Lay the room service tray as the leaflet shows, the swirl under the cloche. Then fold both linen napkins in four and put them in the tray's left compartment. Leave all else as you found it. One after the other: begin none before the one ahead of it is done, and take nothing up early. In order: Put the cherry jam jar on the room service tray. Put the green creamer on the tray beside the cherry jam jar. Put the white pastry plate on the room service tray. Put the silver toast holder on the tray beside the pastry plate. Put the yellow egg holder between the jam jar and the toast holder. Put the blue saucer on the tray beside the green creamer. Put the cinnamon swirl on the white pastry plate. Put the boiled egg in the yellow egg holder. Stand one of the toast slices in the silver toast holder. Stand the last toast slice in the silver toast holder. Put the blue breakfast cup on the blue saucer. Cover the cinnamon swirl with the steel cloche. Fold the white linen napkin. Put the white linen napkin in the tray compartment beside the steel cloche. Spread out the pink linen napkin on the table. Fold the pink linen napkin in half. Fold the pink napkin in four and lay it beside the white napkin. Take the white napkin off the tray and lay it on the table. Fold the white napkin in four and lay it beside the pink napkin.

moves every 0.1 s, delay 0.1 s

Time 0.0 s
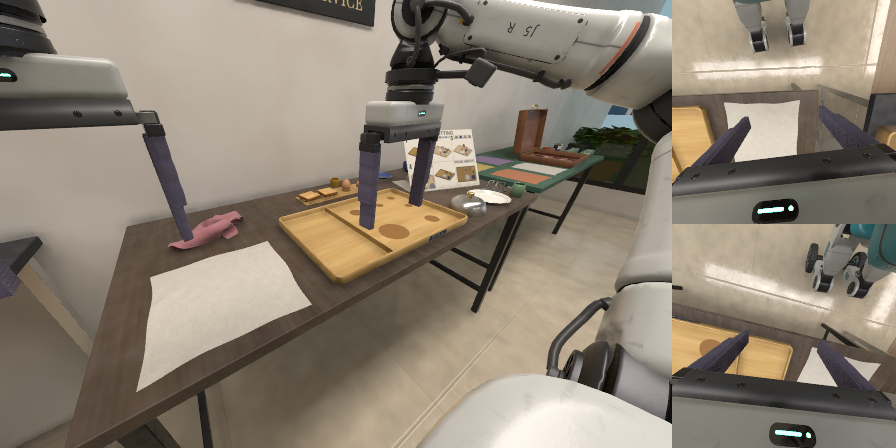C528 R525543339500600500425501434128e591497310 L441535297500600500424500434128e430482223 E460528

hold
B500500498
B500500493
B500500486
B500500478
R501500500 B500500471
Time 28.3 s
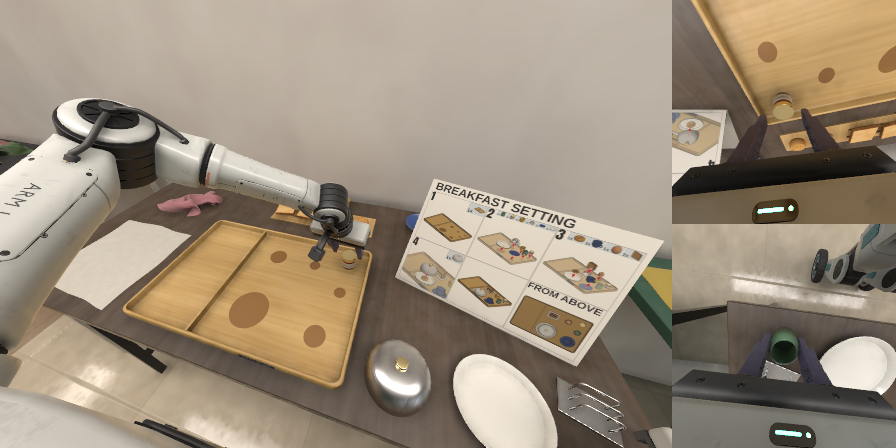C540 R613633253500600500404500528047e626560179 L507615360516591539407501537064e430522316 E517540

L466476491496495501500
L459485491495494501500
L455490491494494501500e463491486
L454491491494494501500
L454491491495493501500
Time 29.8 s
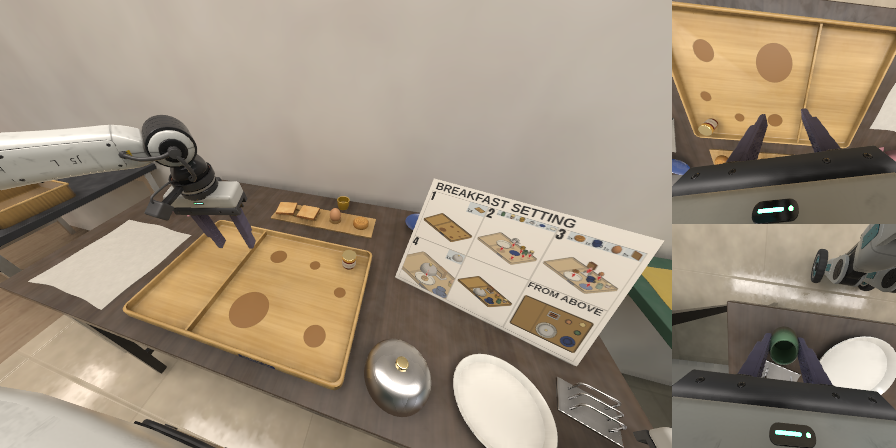C540 R614633252500600500404500528047e626560179 L435594344504599515400503502064e377526283 E517540

L455490492495493501500
L455490491495494502500
L456490491495494502500
L460491492495494502500
L464492493495495502500
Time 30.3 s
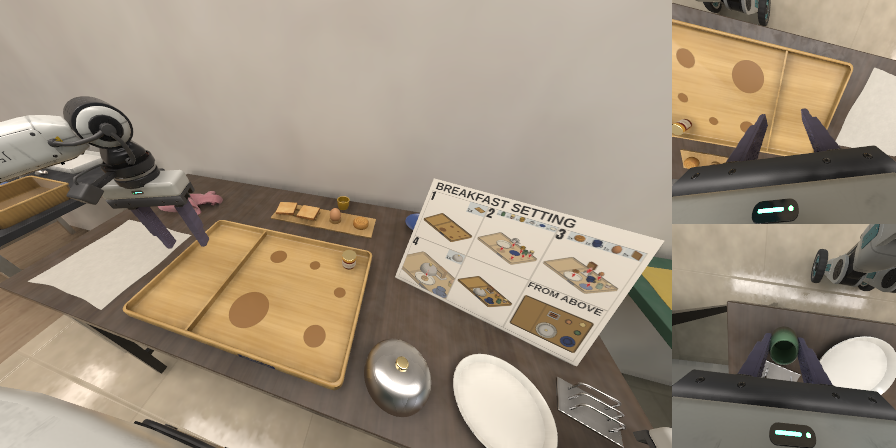C540 R614633253500600500404500528047e626560179 L411589339501600506401502490064e371533272 E517540

L468493495496495501500
L473494495497496501500
L478495496497497501500
L483496497498498501500
L491498499499498501500
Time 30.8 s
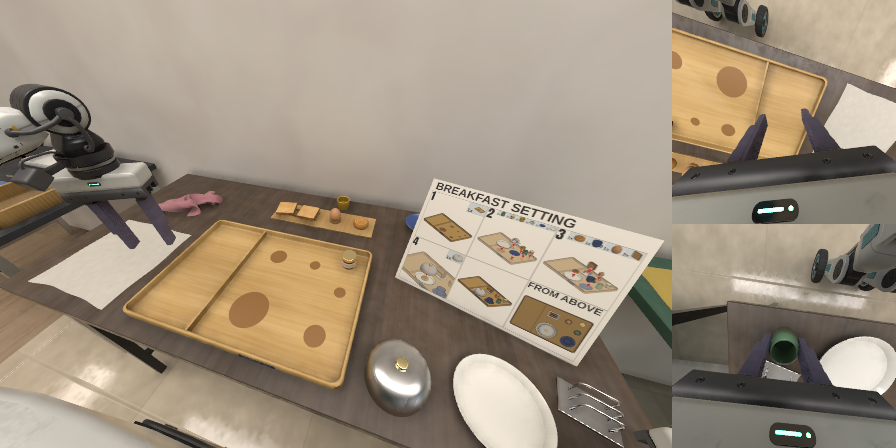C540 R614633252500600500404500528047e626560179 L397586336500600500401501484064e369535268 E517540

hold
L500500500
hold
hold
Re495511499
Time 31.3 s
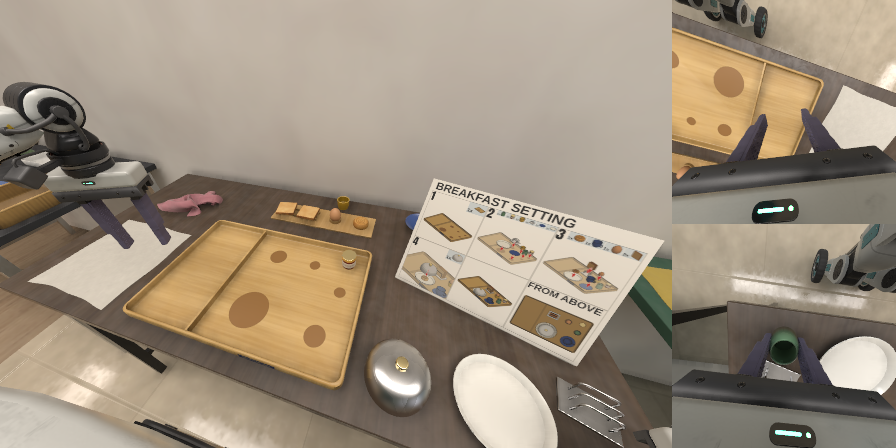C540 R614633253500600500404500528047e626560179 L397586336500600500402500482064e369535268 E517540

Re490523498
Re487528498
Re486529500
R500498500e489523501
R500488500e499504502
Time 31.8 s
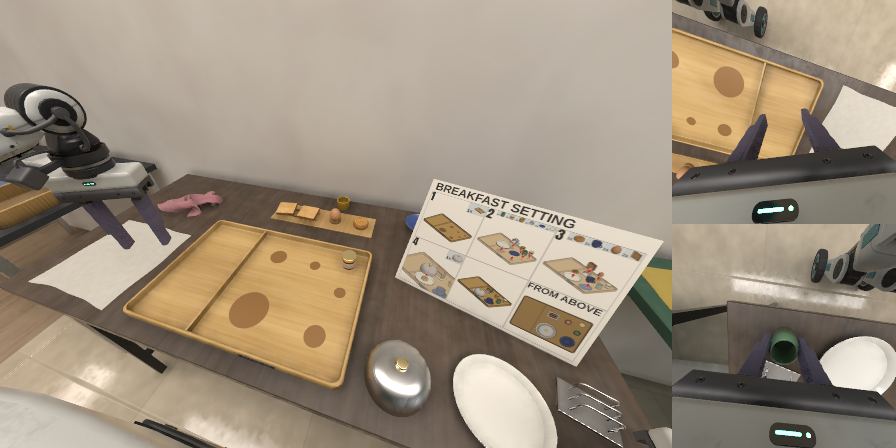C540 R614632253500600500404500528047e620573178 L397586336500600500402500482064e369535268 E517540

R500477500
R500468499
R499462500
R497458503
R494460506500499500500
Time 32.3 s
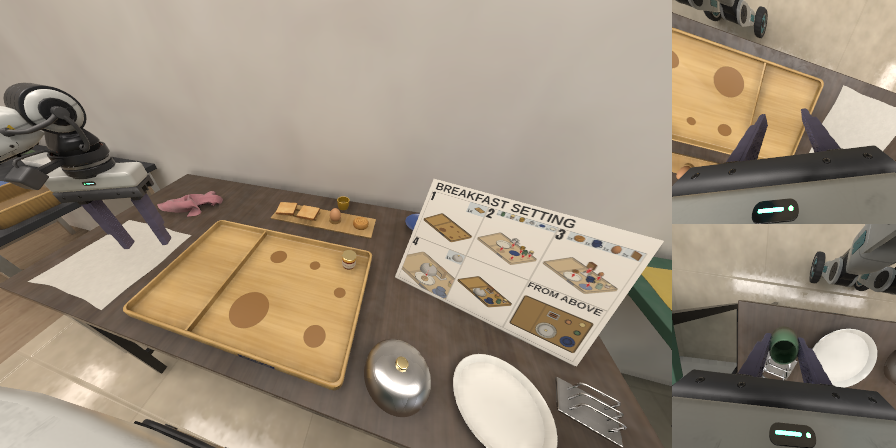C540 R613615253501600500404500528047e624567181 L397586336500600500402500482064e369535268 E517540

R487473510500497500500
R481486514500497501500e514475520
R479492516500497501500e513476521
R479495517500497501500e506500527
R477498519500497501500e498528534
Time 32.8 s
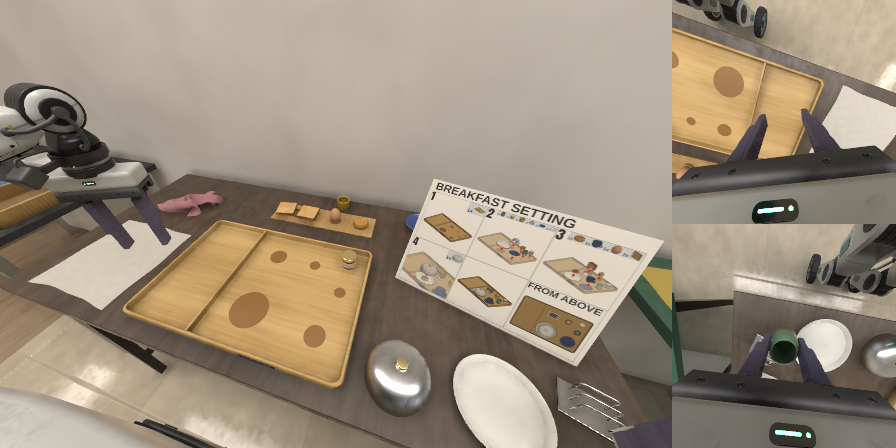C540 R604606260501600500403501523047e631557193 L397586336500600500402500482064e369535268 E517540

R475500520501497501500e493534538
R472500522501496500500e491528543
R467500526500495500500e492517548
R464500529500494500500e493505550
R463500529501495501500e492499547
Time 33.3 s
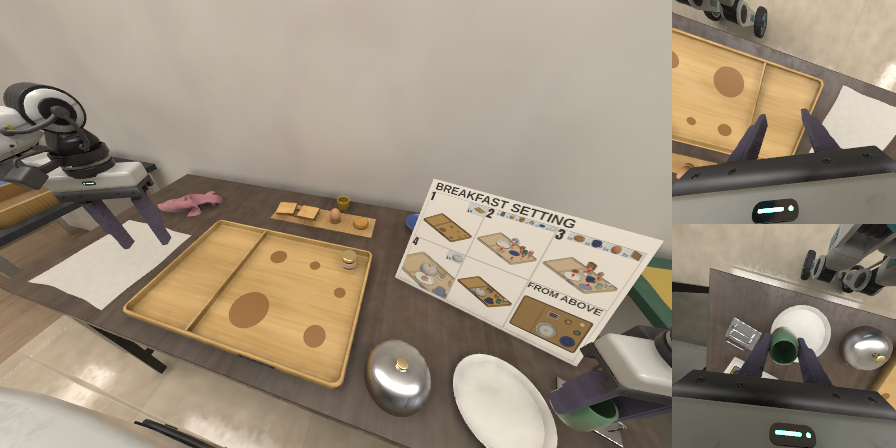C540 R587606273501600499401501515047e627570218 L397586336500600500402500482064e369535268 E517540

R463499529501495501500e490498546
R463499529501495501500e486498545
R463499529501495501500e482500543
R463500528501495501500e479499541
R463500528500495500500e477499540
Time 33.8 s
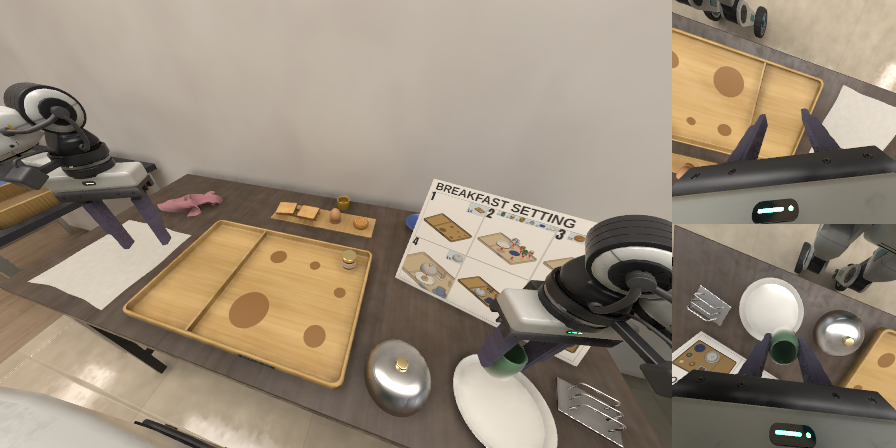C540 R565606290500600500400500505047e618569243 L397586336500600500402500482064e369535268 E517540

R464499528501495500500
R463499528501494501500e476491535
R463500528501494501500e480477534
R464500528501495500500e482470532
R463499528501495501500e480468530
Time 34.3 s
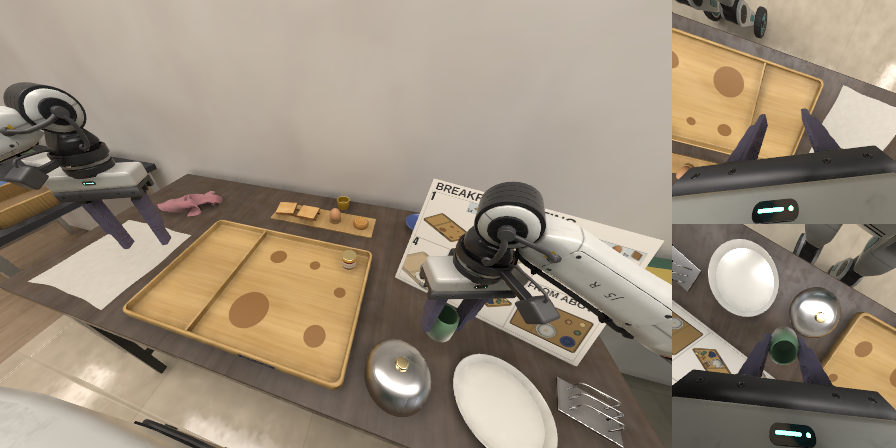C540 R547606304501600500400501495047e604561263 L397586336500600500402500482064e369535268 E517540

R463499528500495501500e476466529
R464499529501495501500e471470527
R464499529501495501500e467482523
R463499528501495501500
R462500528501495501500
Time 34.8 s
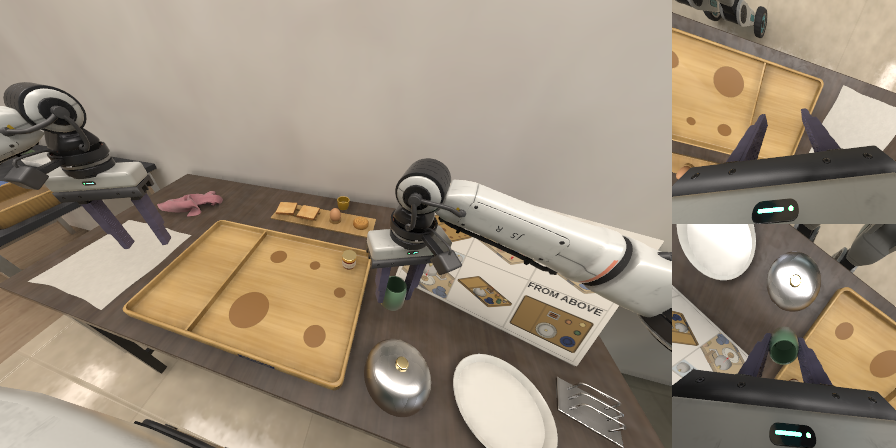C540 R527606319501600500401500486047e587548277 L397586336500600500402500482064e369535268 E517540

R463500528501494501500
R463500528501494501500
R463500529501495501500
R467509526501496501500
R472521521501496501500
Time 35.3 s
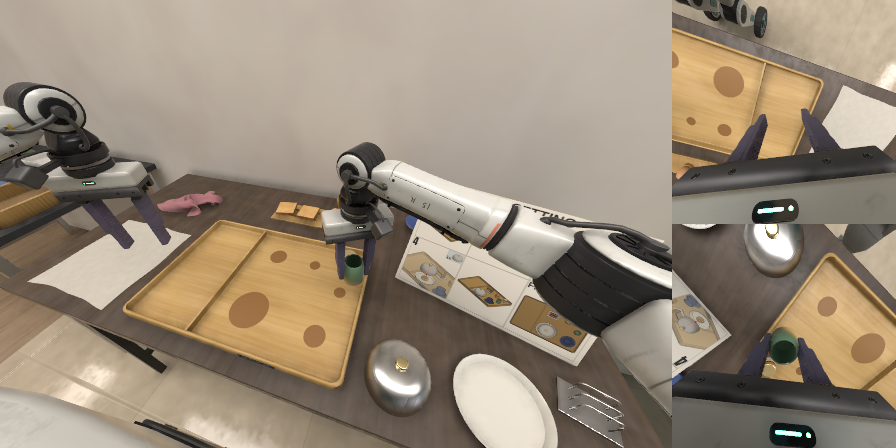C540 R507607334500600499403500477047e561545283 L397586336500600500402500482064e369535268 E517540

R483530513
R493534506
R498533502
R500529500
R500524499
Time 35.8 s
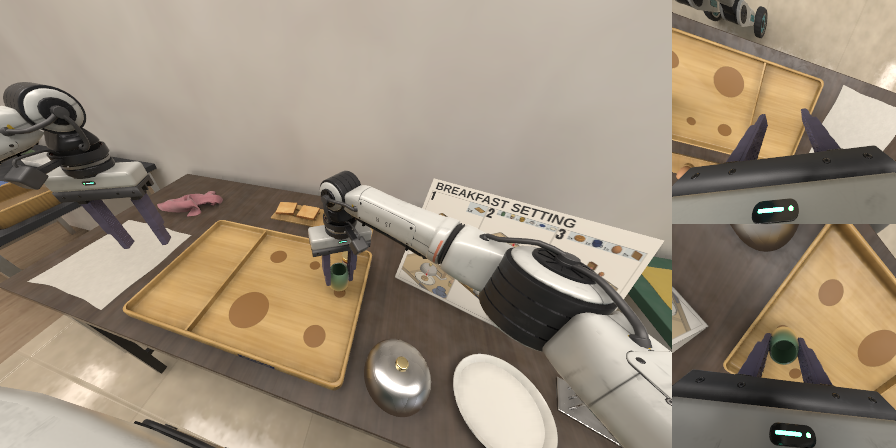C540 R502624338500600500403500474047e553552282 L397586336500600500402500482064e369535268 E517540

R500519500
R500511500
R500504500
hold
hold
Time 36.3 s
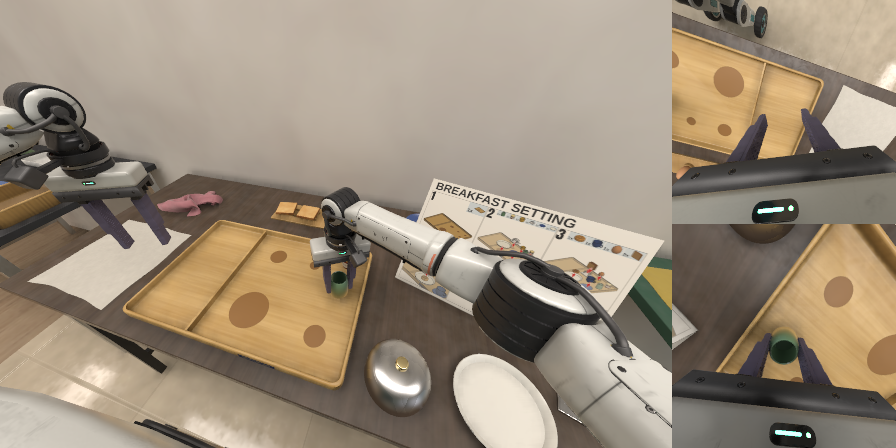C540 R502630338499600500403499474047e552554281 L397586336500600500402500482064e369535268 E517540

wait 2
R500501500
R500502500
R499502500
R500502500
R500502500500500499500
R500502500
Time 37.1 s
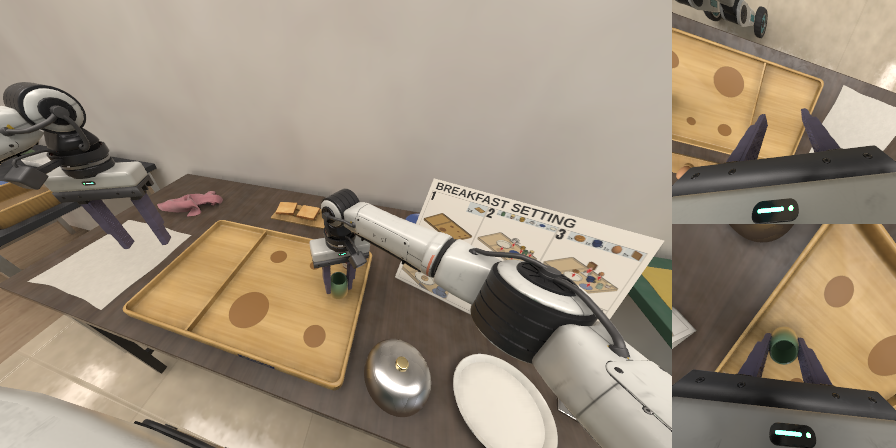C540 R502631338500600500403500474047e551555281 L397586336500600500402500482064e369535268 E517540

hold
R501501500
R501502500
hold
R500500500
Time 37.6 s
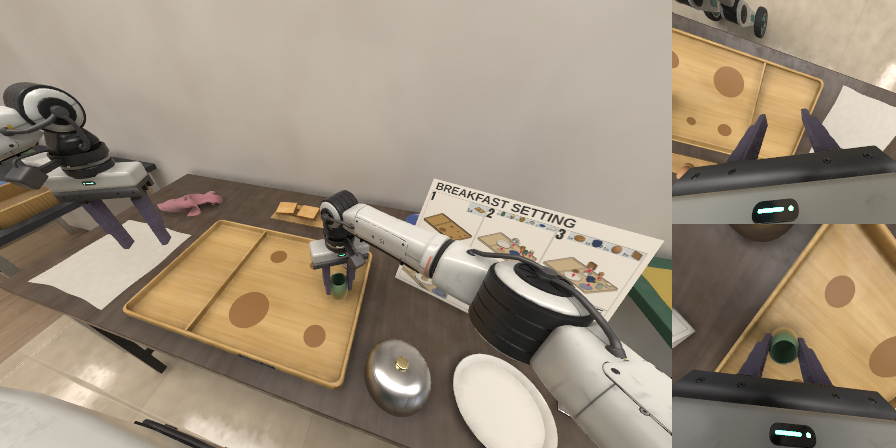C540 R502631338500600500403500474047e551555281 L397586336500600500402500482064e369535268 E517540

hold
hold
hold
hold
hold
R500500500500500500521
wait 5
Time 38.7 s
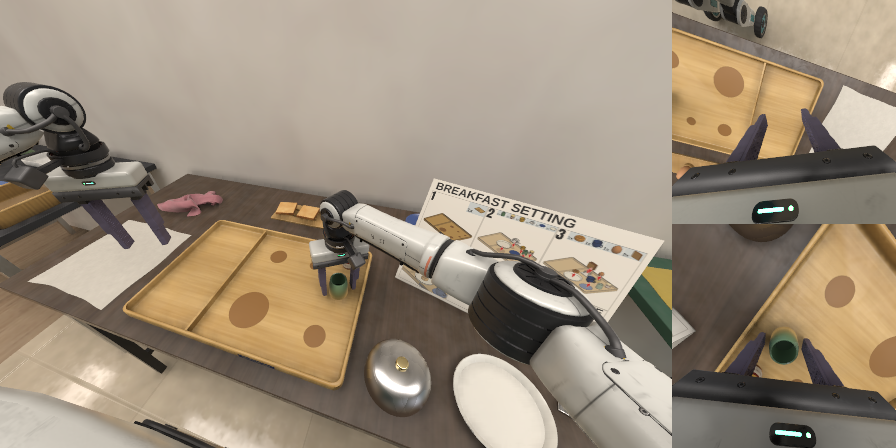C540 R502631338500600500403500474068e551555281 L397586336500600500402500482064e369535268 E517540

R501492500
R501483500
R500477500
R499475499
R500475500
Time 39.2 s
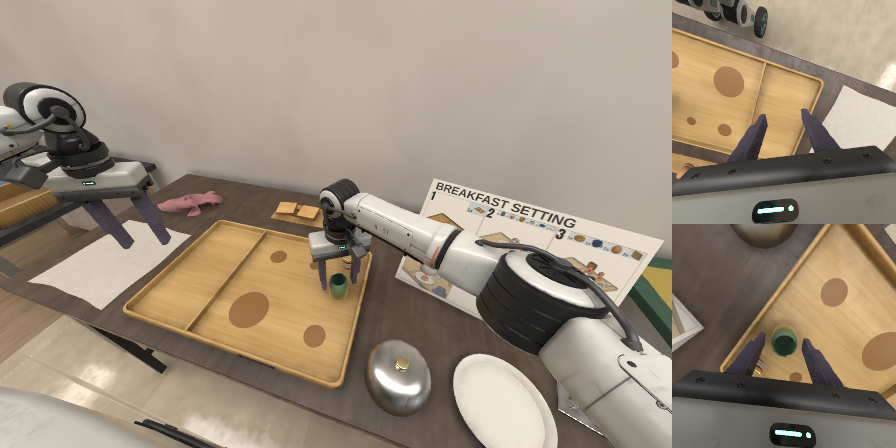C540 R502622338500600501403500474068e553551282 L397586336500600500402500482064e369535268 E517540

R500477500
R500486500
hold
hold
hold
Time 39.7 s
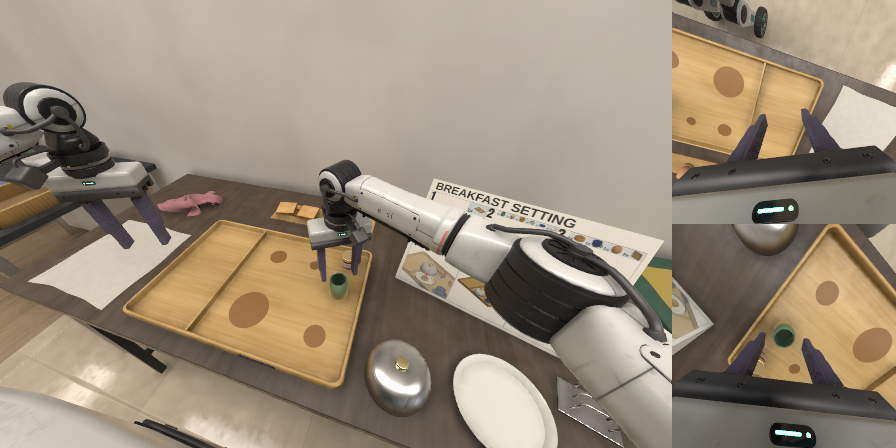C540 R502616338500600500403500474068e553547283 L397586336500600500402500482064e369535268 E517540

R508489492500500500495
R516479484
R525477478500503501500
R530481474500505502500
R534489471501508502495
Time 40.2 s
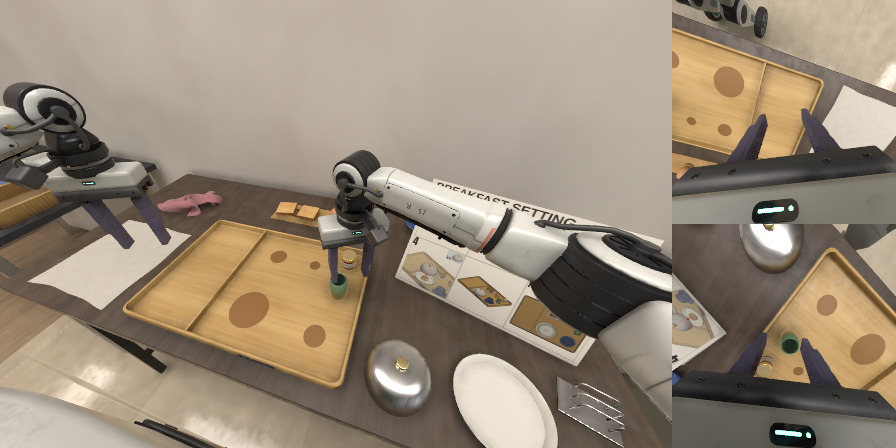C540 R512607329499600502402499478063e572545282 L397586336500600500402500482064e369535268 E517540

R536496470501510502500
R537499469501511502495e549510480
R536499469501511502500
R536500469501511502495
R537500470500511502500
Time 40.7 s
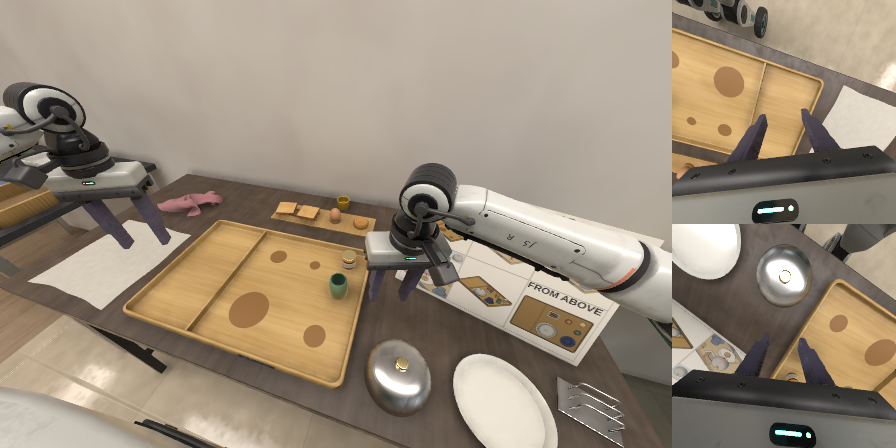C540 R532605312495600507400495498048e599549271 L397586336500600500402500482064e369535268 E517540

R537499470500511502495
R537499469501511502500
R537500469501511502495
R537500470501511502500
R537499470501511502495
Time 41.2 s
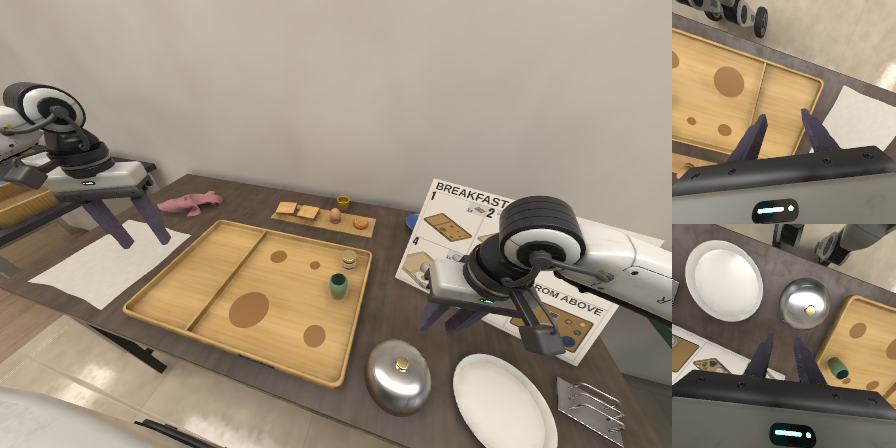C540 R552605296492599511402490518038e620550250 L397586336500600500402500482064e369535268 E517540

R536499470501511503500
R536502470501511503495
R536505471501511504500
R536509472500511505495
R535513473500510506500
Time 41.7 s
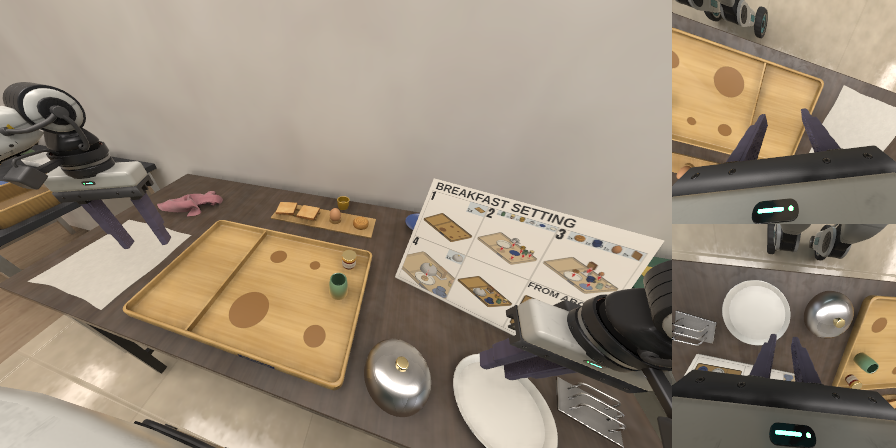C540 R572607280488598516409483538023e633547217 L397586336500600500402500482064e369535268 E517540

R535515474500510507495
R535515474500510508500
R535515475500510507500
R533516476500510507500
R529517478500509506500
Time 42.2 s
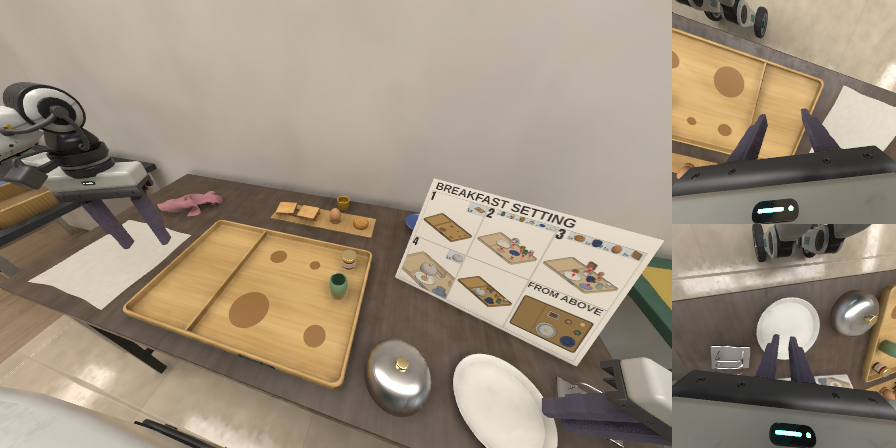C540 R590615266477595520421470554018e632536185 L397586336500600500402500482064e369535268 E517540

R525519482500508505500
R514522490500505504500
R504525498500502502500
R498522503
R496517503500501500500
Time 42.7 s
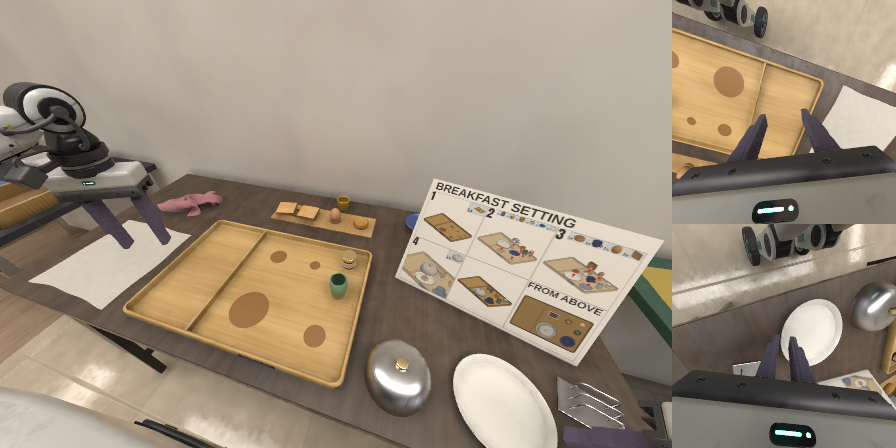C540 R597627262473594522428465560018e630533181 L397586336500600500402500482064e369535268 E517540

R497509502
hold
hold
hold
R500502501
R499504501
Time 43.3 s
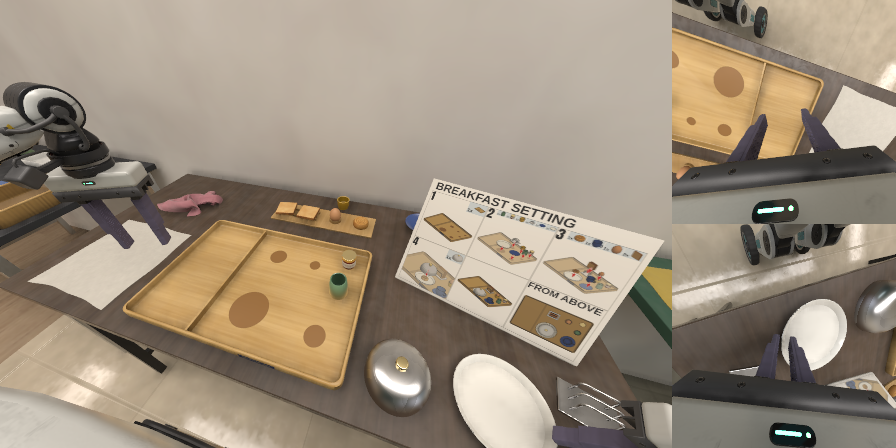C540 R596630263473594522428465560018e631534182 L397586336500600500402500482064e369535268 E517540

R498505501
R499505502
R499505502
R499505501
R499504500
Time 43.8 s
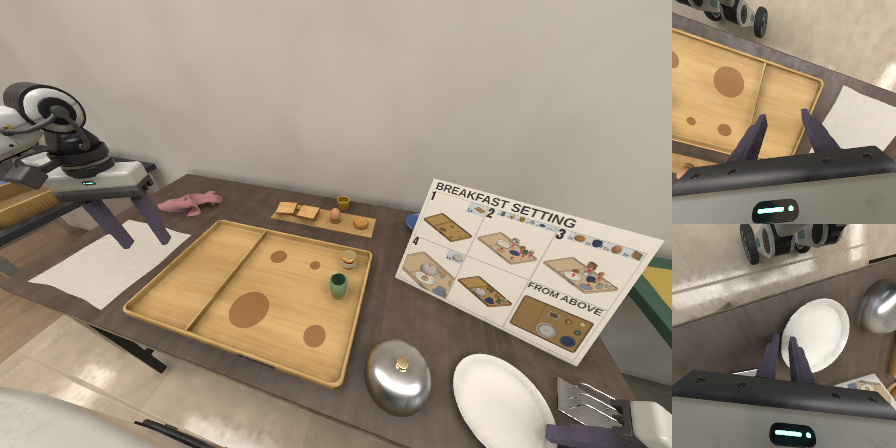C540 R595632263473594522428465560018e632536184 L397586336500600500402500482064e369535268 E517540

R499503501
R499503501
hold
R499502500
R499502500
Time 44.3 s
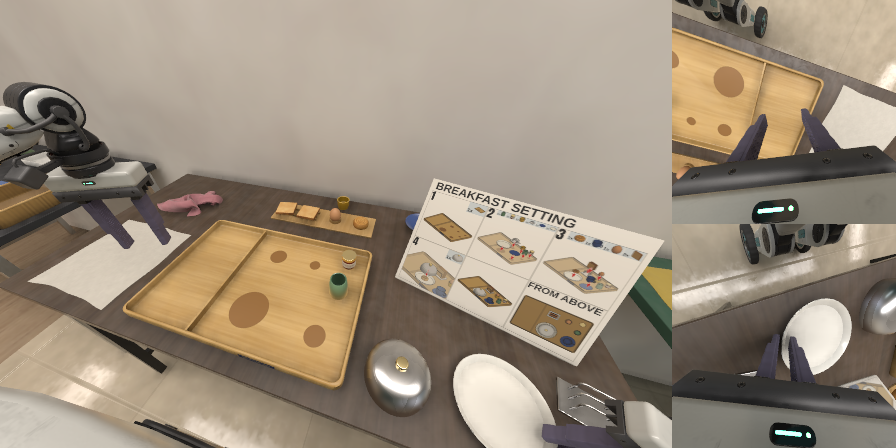C540 R595634264473594522428465560018e632537185 L397586336500600500402500482064e369535268 E517540

R499502501
R499502501
R499502500
R500502500
R500502500
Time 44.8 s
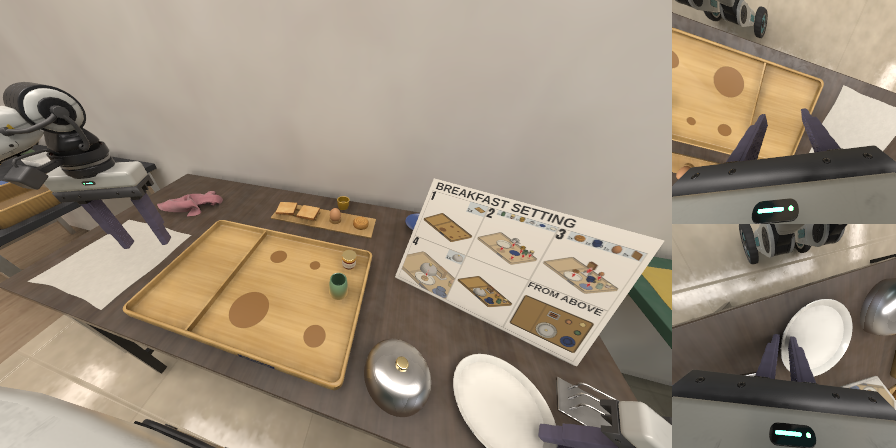C540 R595635264473594522428465560018e632537185 L397586336500600500402500482064e369535268 E517540

R500503501
R499503501
R499502500
R500500500
hold
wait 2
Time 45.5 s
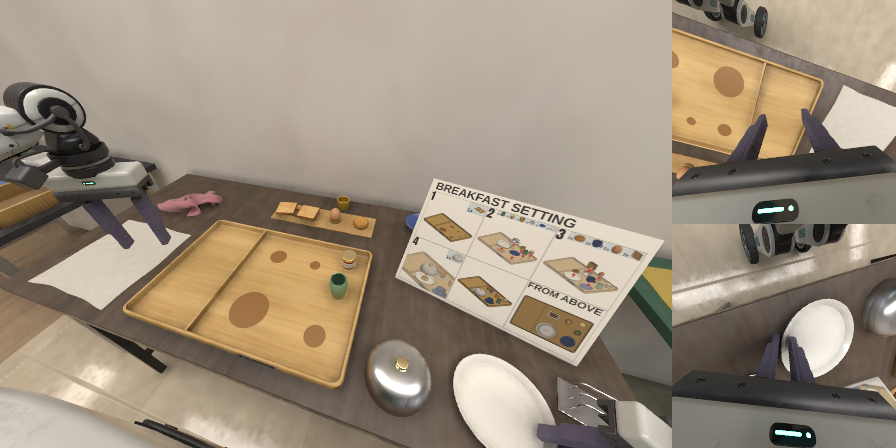C540 R595636264473594522428465560018e632538186 L397586336500600500402500482064e369535268 E517540

hold
hold
R500500500500500500482
hold
hold
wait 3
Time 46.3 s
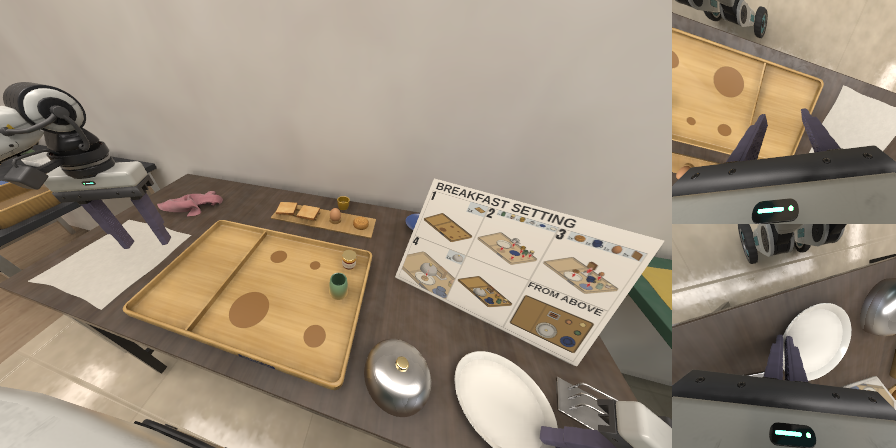C540 R594635264473594523428465560004e632538185 L397586336500600500402500482064e369535268 E517540

hold
hold
R501500499500500500500
R501500499502500502500
R500499499503500504500
R500498499503500504500
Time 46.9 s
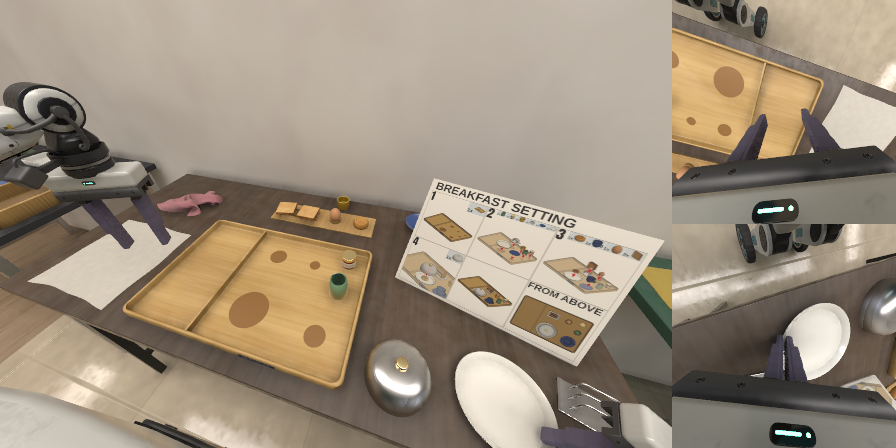C540 R594635264470592525430461559004e632536184 L397586336500600500402500482064e369535268 E517540

R500498499504500505500
R500497499504500505500
R500497499504500505500
R500496501505499505500
R500496502506500506500
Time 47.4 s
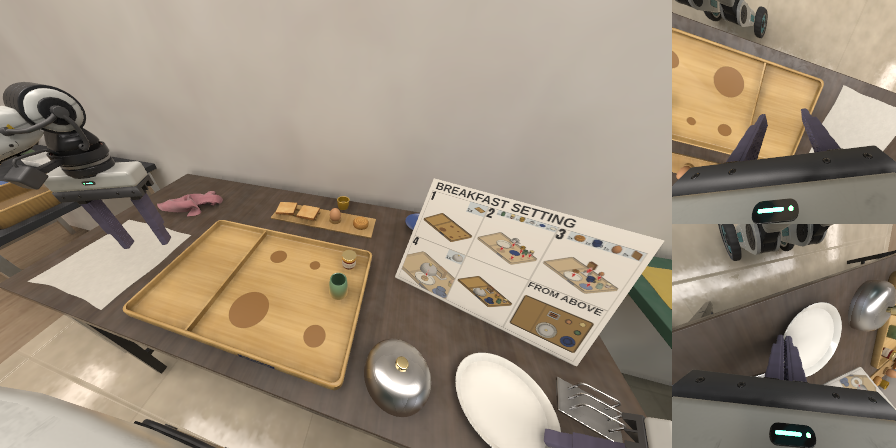C540 R594634263461586532434450556003e631533181 L397586336500600500402500482064e369535268 E517540

R500496501506500506500
R500495501505500506500
R500495501504500505500
R500492501504501504500
R500488500503501503500
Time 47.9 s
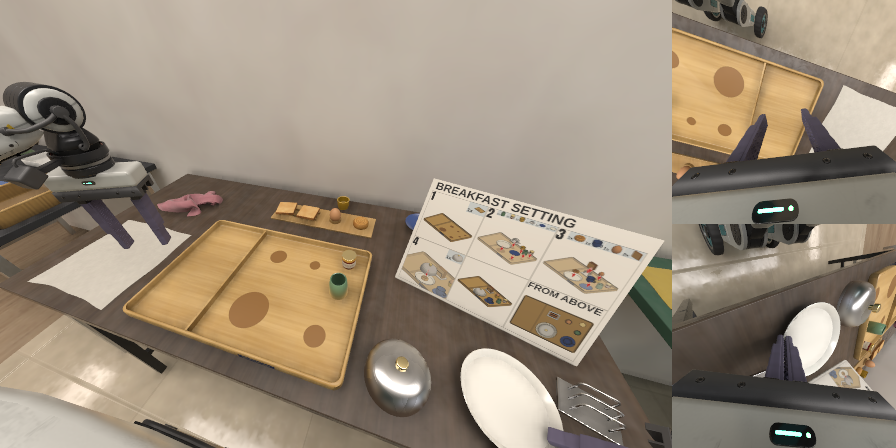C540 R594632264453579539439439551003e630532178 L397586336500600500402500482064e369535268 E517540

R499487500
R499490500
R499495500
hold
R500499500501500501500
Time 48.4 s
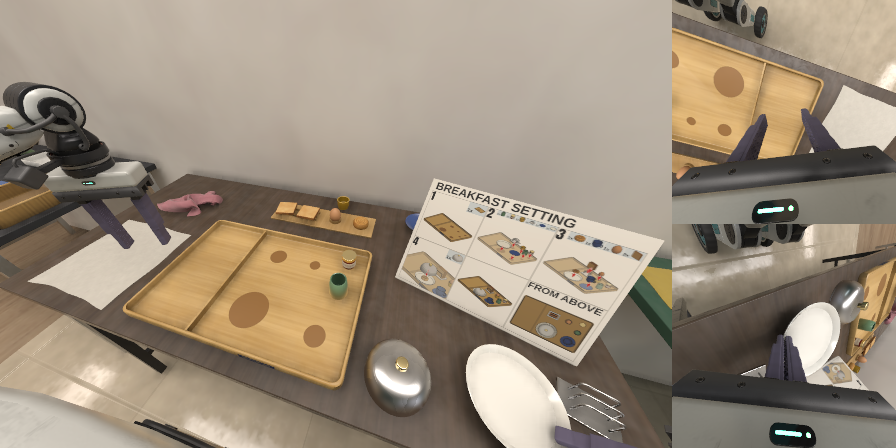C540 R594628264452578540441437550003e629530177 L397586336500600500402500482064e369535268 E517540

hold
hold
R499490500500499500500
R498479500499499498500e495497491
R498471500498499497500e494493490
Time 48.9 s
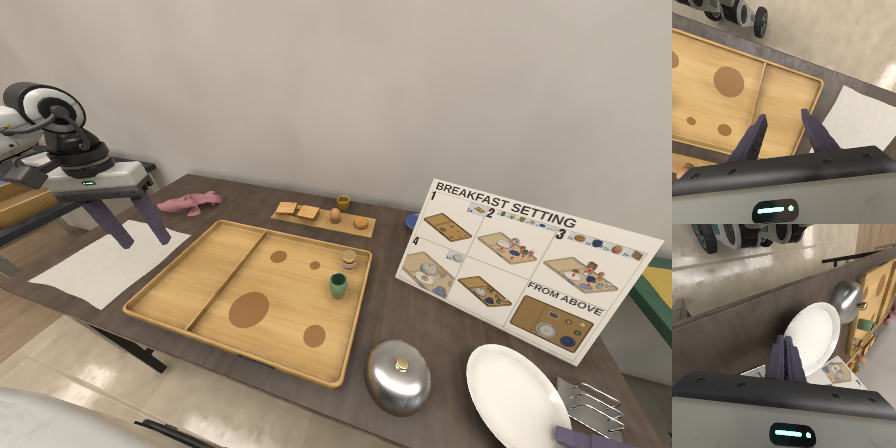C540 R594625264452578540440438550003e628529175 L397586336500600500402500482064e369535268 E517540

R495467501498498497500e494493490
R489467503498497498500e497495497
R482470507498497498500e500500501
R473481511499497499500
R465492514500496500500
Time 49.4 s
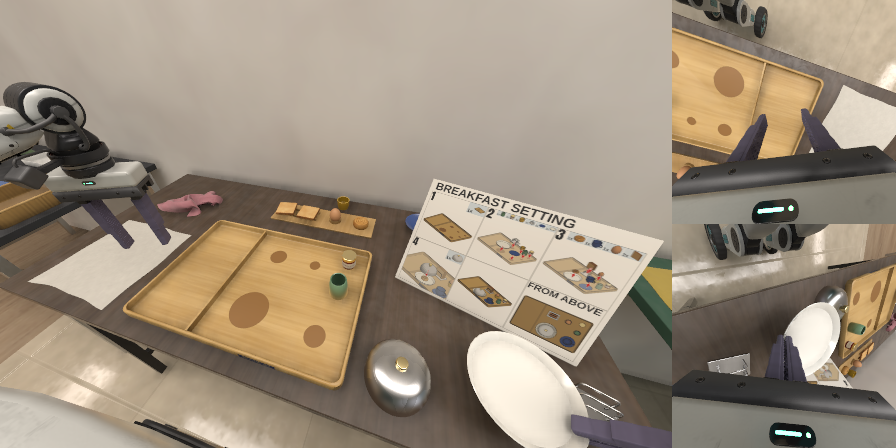C540 R589609266457584533433445551003e627528174 L397585336500600500402500482064e369535268 E517540

R462497516501496501500
R462499516501497502500
R462499516501497502500
R462499516501496501500
R462499517501496501500e506524540
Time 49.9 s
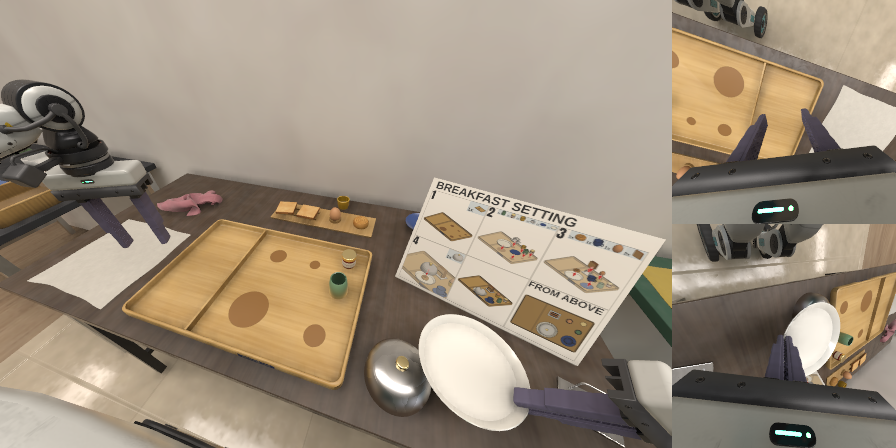C540 R566608275455584530430446546003e633540191 L397585336500600500402500482064e369535268 E517540

R462499516501496501500e503523541
R463499516501496501500e500523542
R462500515501496502500e496523543
R462499516501496502500e493522544
R463499516501496501500e489520545
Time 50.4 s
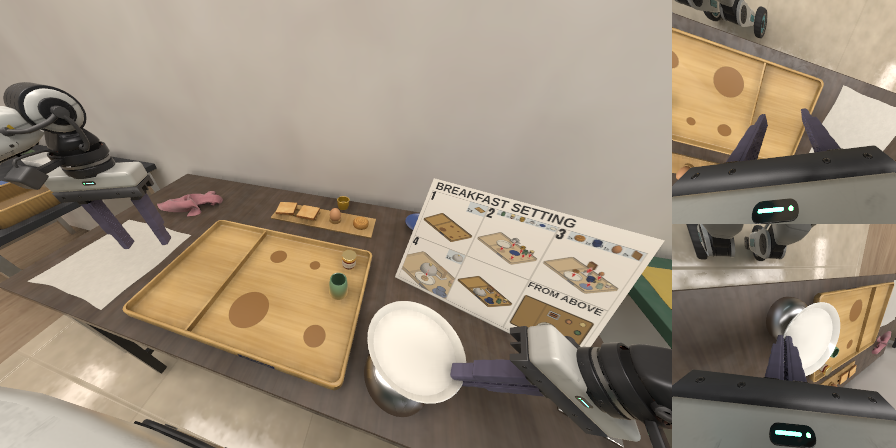C540 R547609283453584526427446541003e632553216 L397586336500600500402500482064e369535268 E517540

R463499516501497501500e485518545
R462499515501497502500e482515543
R462499515501496502500
R463499516501496501500
R463499516501496501500
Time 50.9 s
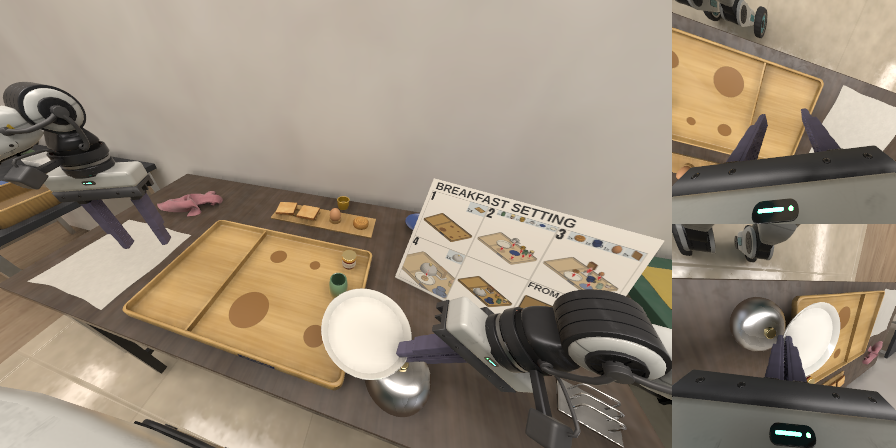C540 R527609291451584523424446536003e622562240 L397586336500600500402500482064e369535268 E517540

R463498516501496502500
R463499515501497502500
R463499515501497501500
R463499516501496501500
R463498516501496501500
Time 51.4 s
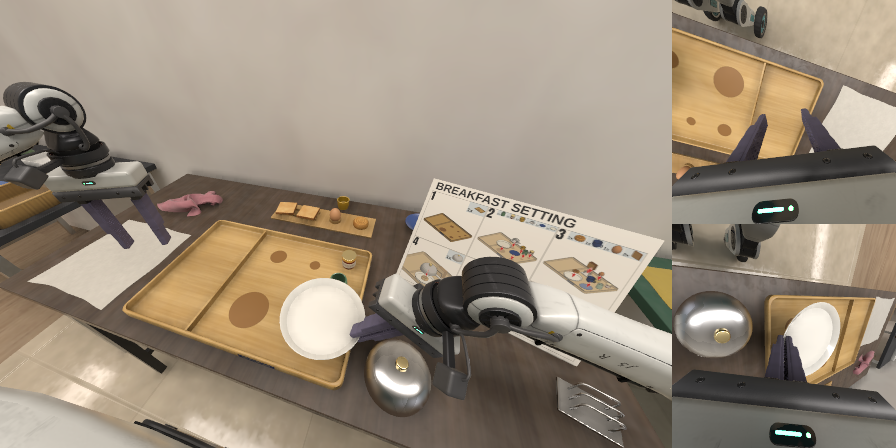C540 R506609300450584520422446531003e606566259 L397586336500600500402500482064e369535268 E517540

R463499515501497501500
R463499515501497502500
R463499515501496502500
R463499516501497501500
R463502515501497501500
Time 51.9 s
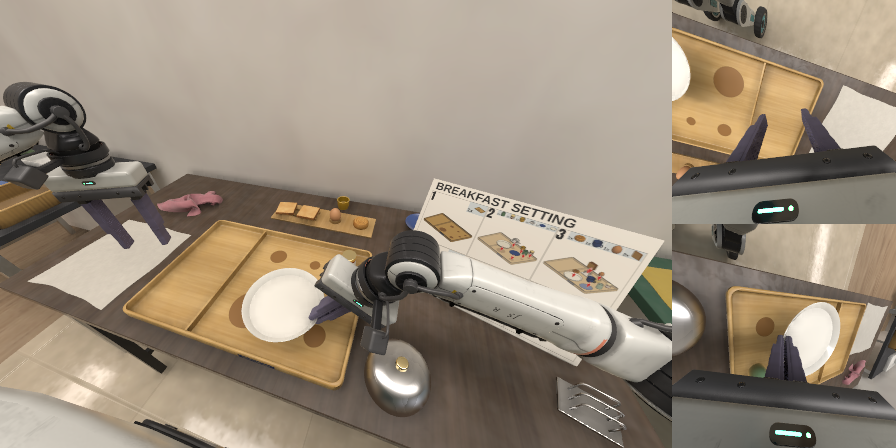C540 R484610309449584516419446525003e587566272 L397586336500600500402500482064e369535268 E517540

R464506515
R466511515501498501500
R468516513
R473518511501499500500
R479520509
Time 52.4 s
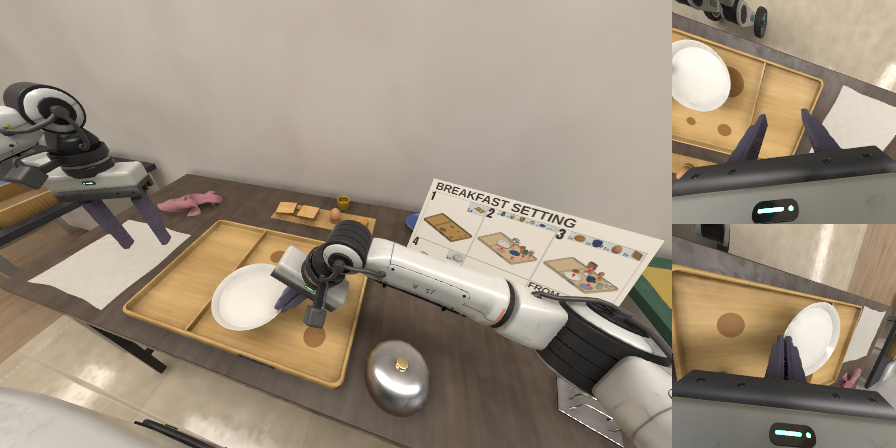C540 R467616316449585514418447522003e568566277 L397586336500600500402500482064e369535268 E517540

R485520507500500500500
R492520504500500499500
R497518502500500499500
R499514500
R501508500
